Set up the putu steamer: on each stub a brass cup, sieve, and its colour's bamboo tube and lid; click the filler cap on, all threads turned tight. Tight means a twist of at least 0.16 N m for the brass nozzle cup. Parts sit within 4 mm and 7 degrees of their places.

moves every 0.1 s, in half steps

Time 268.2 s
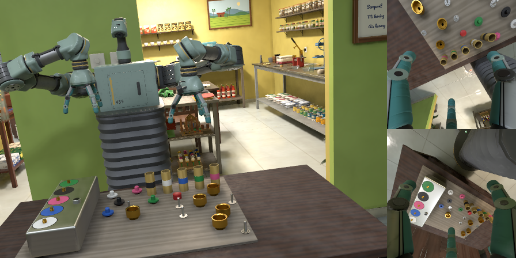C514 R391556599500600500599500514142t500418647i571541647m429541647e325518594 L493569572500600500401500486142t500582647i571459647m429459647e536522627

R500498503 L500498503
R500492503 L500492503
R500478503e500482500 L499476501e496482496
R499460501e500464500 L497458503e496464496
R497448503e500450500 L497446503e496450496
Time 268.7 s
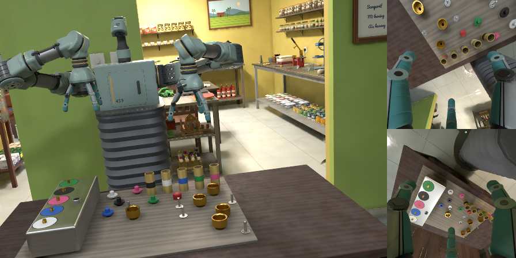C514 R392552599500600500599500514142t500418647i571541647m429541647e325515594 L493566572500600500401500486142t500582647i571459647m429459647e536519627

R497450503e499452499 L499450504e498452496
R499462504e499464499 L500464503e498464496
hold
L499494501
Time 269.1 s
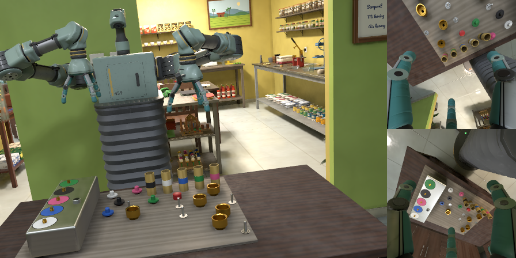C514 R391545599500600500599500514142t500418647i571541647m429541647e325508594 L493559572500600500401500486142t500582647i571459647m429459647e536512627

hold
hold
hold
hold
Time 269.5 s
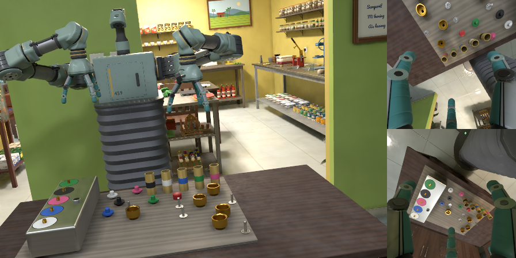C514 R391545599500600500599500514142t500418647i571541647m429541647e325508594 L493559572500600500401500486142t500582647i571459647m429459647e536512627

B501501503
B505505514
B512511531
B518516547
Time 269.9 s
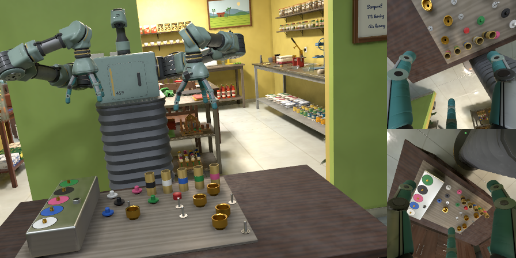C514 R399545595501600500598499520142t500418647i571541647m429541647e332508588 L502558575501600500402501480142t500582647i571459647m429459647e541512630

B521520559
B523523564
B523523563
B520520555
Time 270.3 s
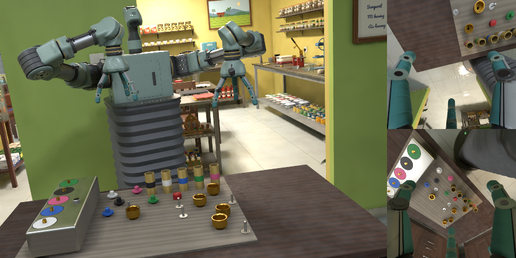C514 R431546585499600501592500538142t500418647i571541647m429541647e363508566 L536560584499600501408500462142t500582647i571459647m429459647e561512647

B515515543
B509509526
hold
hold
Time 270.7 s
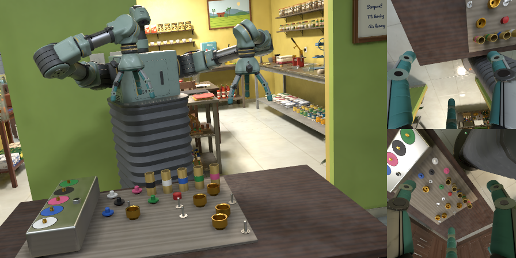C514 R442545584499600500590500544142t500418647i571541647m429541647e379508559 L547559591499600500410499456142t500582647i571459647m429459647e570512656

hold
hold
hold
hold
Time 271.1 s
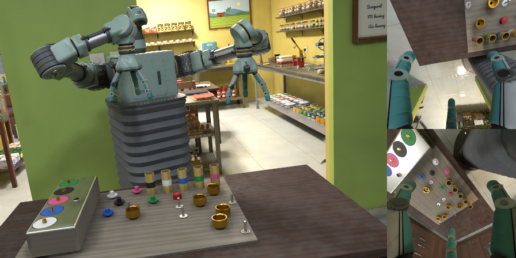C514 R440545584500600500590500544142t500418647i571541647m429541647e379508559 L545559590500600500410500456142t500582647i571459647m429459647e569512655

R503498503
hold
hold
hold
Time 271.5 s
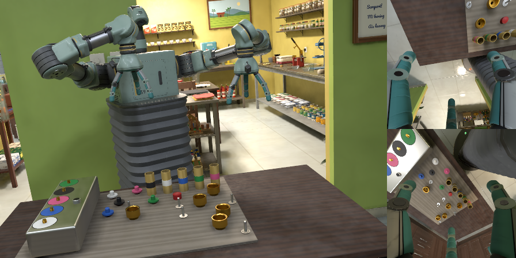C514 R441545584500600500590500544142t500418647i571541647m429541647e379508559 L546559590500600500410500456142t500582647i571459647m429459647e569512655

hold
hold
R500496492500482500500t500507500i494497500m506497500 L516498523500494500500
R498498479500464500500t500512500i490494500m510494500 L533498547500490500500
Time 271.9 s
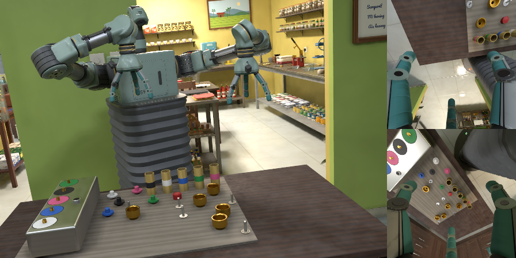C514 R440545583500600500587500549139t500422647i567539647m433539647e379508559 L547559592500600500411500454142t500582647i571459647m429459647e570512656

R494516459500448500500t500511500i490494500m510494500 L545496566500484500500
R492542446500440500500t500509499i491495499m509495499 L544496573500484500500
R492570432500436500500t500506500i491495500m509495500 L544498576500482500500
R492586424499434499500t500505500i490495500m510494500 L542498578500482500500
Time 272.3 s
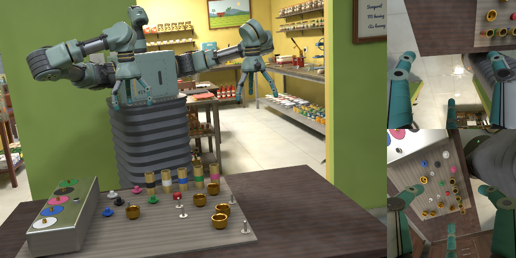C514 R440554573500600501564500577112t500434647i555532647m445532647e373510559 L555559605500600500416500445142t500582647i571459647m429459647e575513669

R492596421499434499500t500505500i490494500m510494500 L540498581500482500500
R492598424499432499500t500507500i490494500m510494500 L538498585500482500500
R492600427499432499500t500508500i490494500m510494500 L534498589500480500500
R492598427499434499500t500508500i490494500m510494500 L532498592500480500500
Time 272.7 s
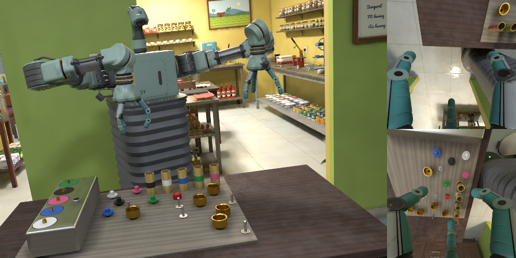C514 R439572559500600501528499596088t500443647i543525647m457525647e369518559 L562559619500600499423499436142t500582647i571459647m429459647e578515685

R492598427497434500500t500508500i496498500m504498500 L527496594501480499500
R492600424497434500500t500509500i496497500m504498500 L523496593503480500500
R490602425499434499500t500509500 L519498591503478500500
R492602427500434500500t500501500i496497500m504497500 L514498587500480500500
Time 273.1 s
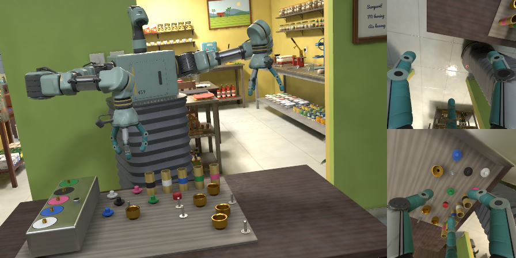C514 R437590545500600501488499599074t500453647i538522647m462522647e368526558 L567559636500600500432500427142t500582647i571459647m429459647e579518701

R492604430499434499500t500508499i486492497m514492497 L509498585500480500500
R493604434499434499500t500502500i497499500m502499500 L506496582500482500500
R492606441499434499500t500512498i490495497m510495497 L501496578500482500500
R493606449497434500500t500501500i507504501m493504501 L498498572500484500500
